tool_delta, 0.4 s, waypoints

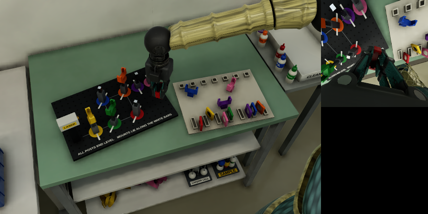R -13 899 719, 0 100 0, 94 0 -35, 17. Camera 1849, -1 81 58, 100 1 0

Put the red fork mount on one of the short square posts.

R459427495501500496495
